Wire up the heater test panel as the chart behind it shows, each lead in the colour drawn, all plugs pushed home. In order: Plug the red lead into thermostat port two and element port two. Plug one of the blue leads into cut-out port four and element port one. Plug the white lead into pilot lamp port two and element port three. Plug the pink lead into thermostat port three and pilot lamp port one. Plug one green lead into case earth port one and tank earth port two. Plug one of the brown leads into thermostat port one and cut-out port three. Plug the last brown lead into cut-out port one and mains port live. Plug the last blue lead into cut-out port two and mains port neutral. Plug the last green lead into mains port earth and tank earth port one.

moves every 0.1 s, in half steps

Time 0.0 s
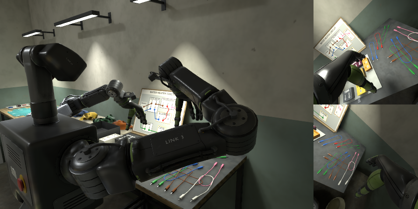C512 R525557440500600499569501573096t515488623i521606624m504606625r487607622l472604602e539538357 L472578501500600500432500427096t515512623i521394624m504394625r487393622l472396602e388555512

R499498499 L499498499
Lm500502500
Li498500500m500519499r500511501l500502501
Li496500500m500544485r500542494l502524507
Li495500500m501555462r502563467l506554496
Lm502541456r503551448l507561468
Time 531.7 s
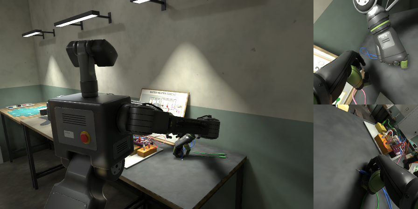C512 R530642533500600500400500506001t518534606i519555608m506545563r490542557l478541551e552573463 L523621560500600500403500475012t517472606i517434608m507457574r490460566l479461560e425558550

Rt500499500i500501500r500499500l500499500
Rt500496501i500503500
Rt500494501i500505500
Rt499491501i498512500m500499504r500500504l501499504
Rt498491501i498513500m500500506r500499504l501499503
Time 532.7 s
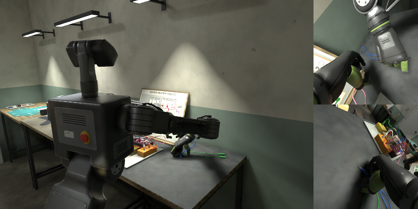C512 R530642533500600500400500506018t516524606i517569606m506543574r490540565l478539559e552573463 L523621560500600500403500475012t517472606i517434608m507457574r490460566l479461560e425558550

R499498499t501507499i501493499r500500497l501501497
R501484499500500494500m500500497r500500497
R506468497498500490500t500503500i500497500m500500497r500500497l501501498
R510452498498500484500t500503500i500497500m500500497l500500498
R510446498498500482500t500497501i499504502m500500502r500500502l500500502e510458498
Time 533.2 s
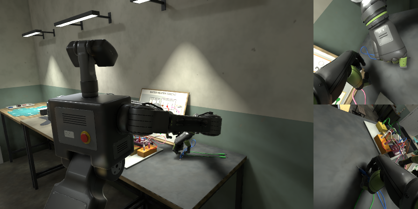C512 R532635533509600499401509506005t517532605i518561606m506544568r490540560l479540554e554569462 L523621560500600500403500475012t517472606i517434608m507457574r490460566l479461560e425558550

R508452497498500484500
R507466499498500490500t500496501
R503482500m500500504r500500502l500500502
R499492499r500500502
Rr500500502
Rr500500502l500500501
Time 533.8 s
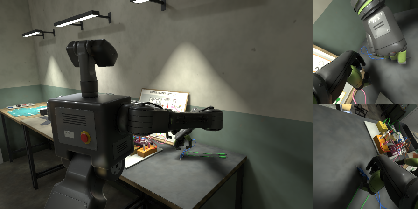C512 R534629533515599499401515506012t517528606i517567608m506543574r490540565l478540558e555563462 L523621560500600500403500475012t517472606i517434608m507457574r490460566l479461560e425558550

R497498500501500499500
Rl500499501
hold
hold
R493506499500506500500l501500500
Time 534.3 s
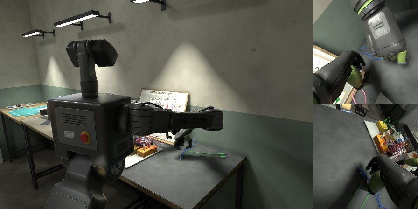C512 R534629533516599499401516507012t517528606i517567608m506543574r490540566l478539560e555563462 L523621560500600500403500475012t517472606i517434608m507457574r490460566l479461560e425558550

R489516500500512500500
R484524502499516499500
R482530502499518499500
R482532502500516500500
R489534500500512500500
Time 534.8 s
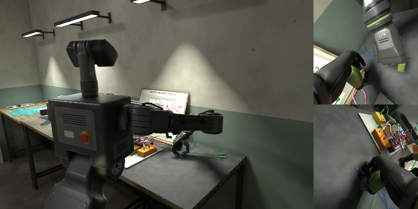C512 R530637534515599496403516521012t517528606i517567608m506543574r490540566l479539560e555567461 L523621560500600500403500475012t517472606i517434608m507457574r490460566l479461560e425558550

R494528500
R496520499
R497508500
hold
R499502499i500500501
hold
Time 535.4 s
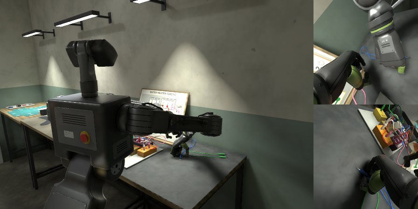C512 R530641534515599496404516522012t517528606i518566607m506543574r490540566l479539560e554569461 L523621560500600500403500475012t517472606i517434608m507457574r490460566l479461560e425558550

R499502499500500500500
R494498500500500503500
R492494500501500504500i499501502
R489492500503500508500
R489494500503500511500
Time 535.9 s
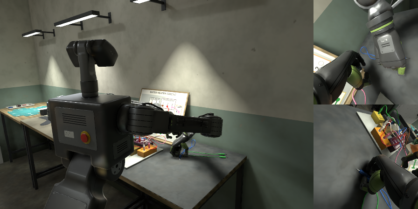C512 R528641534510599497403510522012t517528606i517566609m506543574r490540566l479539560e554570461 L523621560500600500403500475012t517472606i517434608m507457574r490460566l479461560e425558550

R489496500503500511500i500500499
R490496502503500508500
hold
hold
hold
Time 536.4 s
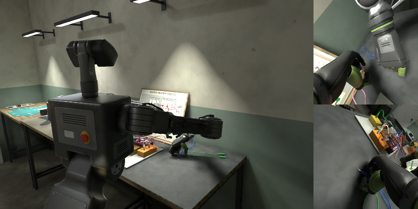C512 R527640534504600498403505523012t517528606i517566608m506543574r490540566l479539560e554571460 L523621560500600500403500475012t517472606i517434608m507457574r490460566l479461560e425558550

Rt500505500i500495500
hold
hold
Ri501495500
Rt500501500i501495500
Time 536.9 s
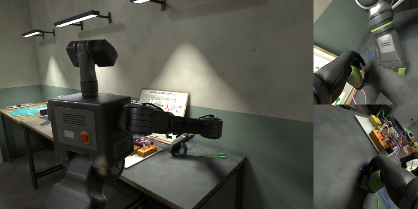C512 R527640534505600498403505523004t517532606i518560608m506543574r490540566l479539560e554571460 L523621560500600500403500475012t517472606i517434608m507457574r490460566l479461560e425558550

Rt500498500i500497500
Rt500500499i500499499r500500499
Rt500503498i500498498m500500497r500500497l500500498
Rt501505498i501496497
Rm500500497r500500497l501500497
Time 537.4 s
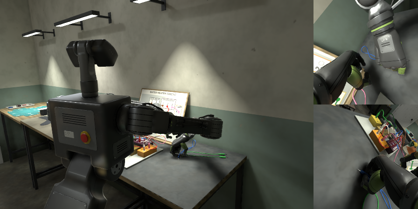C512 R527640534505600498403505522002t518534605i519557606m506543571r490540564l479539558e554571460 L523621560500600500403500475012t517472606i517434608m507457574r490460566l479461560e425558550

Rt501505499i501495499m500500497r500500497
Rm500500497r500500497l501501497
R496498499501500501500t500505498i501495498m500500497r500500497
R494502500501500504500t500506497i501494497m500500497r500500497l500500498
R494504500500500506500m500500497l500500498
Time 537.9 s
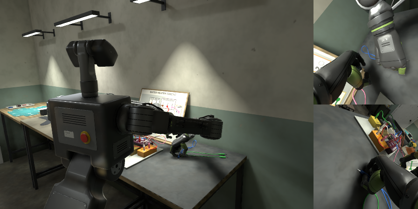C512 R526641534503600499403503523001t518534606i519557607m506543567r490540560l479540554e554572460 L523621560500600500403500475012t517472606i517434608m507457574r490460566l479461560e425558550

R494504500500500506500m500500497r500501497l500500498e496504507
R493504501501500504500e497500506
Rm500501498l500501498
hold
Rm500501498r499501499
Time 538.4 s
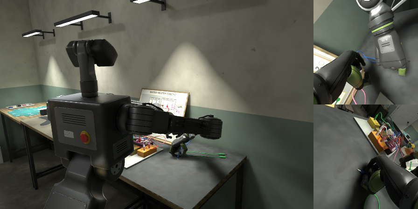C512 R526641535500600499403500523001t518535605i519557608m506544564r490541557l479541551e554572460 L523621560500600500403500475012t517472606i517434608m507457574r490460566l479461560e425558550

hold
hold
Rt500505499i501493496r500502499l500501500
hold
hold
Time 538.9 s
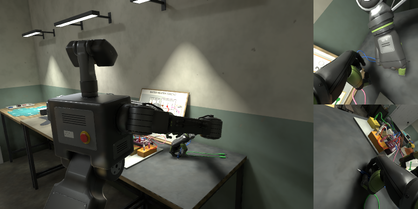C512 R526641535500600499403500523001t518535605i519557608m506545562r490543556l478542551e554572460 L523621560500600500403500475012t517472606i517434608m507457574r490460566l479461560e425558550

hold
R499486499t501507498i502490495
R501468499t501508497i502490494
R511448503503500500500t501510496
R527436504507500499500i500491495
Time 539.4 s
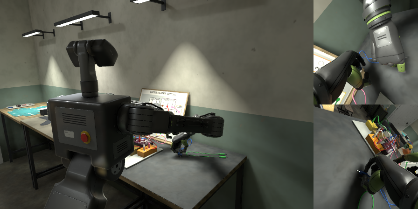C512 R527635535500600500403500523001t518534607i521556608m506545562r490543556l478542551e555569459 L523621560500600500403500475012t517472606i517434608m507457574r490460566l479461560e425558550

R547432507511500497500
R562434511511500497500
R572436512514500497500
R571438513514500497500e504470501 L499498499
R571438513514500497500 L504502487
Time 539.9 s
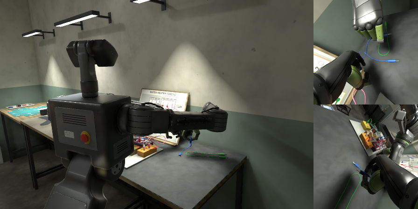C512 R547616539503599513403500523001t518534607i519556608m506545562r490543556l478542551e558562457 L523621560500600500403500475012t517472606i517434608m507457574r490460566l479461560e425558550

R569438512514500494500 L514506474
R567442509514500494500 L526514456
R561448509513500496500 L538520442501502499500
R544460507508500497500 L540522436e542534466
R526474505506500497500 L535520442e538548464
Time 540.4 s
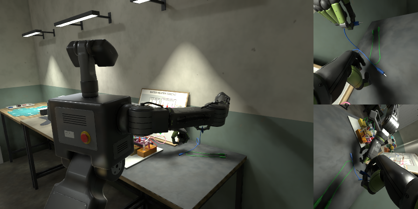C512 R563603543505597524403500523001t518534607i519556608m506545562r490543556l478542551e557556459 L533626546500600500403500476012t517472606i517434608m507457574r490460566l479461560e433562544

R510486504 L525514457e527540470
L515508473e517530477
L506502486
hold
hold
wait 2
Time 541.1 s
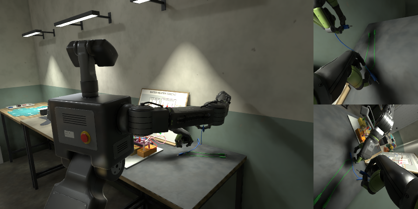C512 R564602543506597525403500523001t518534607i519556608m506545562r490543556l478542551e557556460 L536629542500600500403500476012t517472606i517434608m507457574r490460566l479461560e437569539

Rt501511494
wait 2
R491500483500506500500
R486502466500514500500
R485504452500518500500
R483504446500520500500
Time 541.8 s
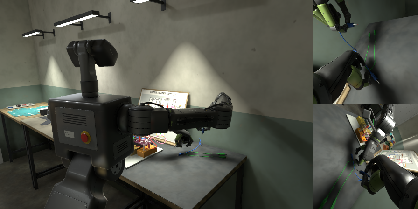C512 R563603537508597524405501531001t518534607i519556608m506545562r490543556l478542551e561557449 L536629542500600500403500476012t517472606i517434608m507457574r490460566l479461560e437569539

R478504445500522500500
R478506445500522500500e511498421
R481506445501520501500e506492425
R481504448501520501500
R484504456500518500500
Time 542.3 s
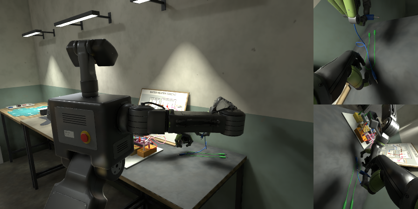C512 R559605522513596523413500550001t518534607i519556608m506545562r490543556l478542551e563556427 L536628542500600500403500476012t517472606i517434608m507457574r490460566l479461560e437568539

R488504466500512500500
R493500482500506500500
hold
hold
hold
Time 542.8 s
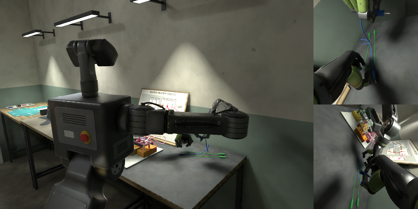C512 R558606518514597522416500555001t518534607i519556608m506545562r490543556l478542551e563556421 L536629542500600500403500476012t517472606i517434608m507457574r490460566l479461560e437569539

hold
hold
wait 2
L496498501
R494498503 L494498503 B500500499
R493498504 L493498504499498499500 B500500497
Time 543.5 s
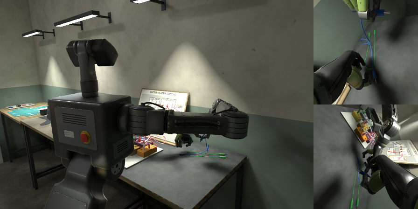C512 R557606518514597522416500555001t518534607i519556608m506545562r490543556l478542551e563556422 L536629542500600501403500476012t517472606i517434608m507457574r490460566l479461560e437569540

R493496507500498500500 L490496504 B500500495
R490496510500496500500 L487496507500498500500 B500499494
R490496513 L487498510500496500500 B500499493
R489498514500498500500 L486498511500496500500 B500500491
R486498517500496500500 L483498514500496500500 B500500490
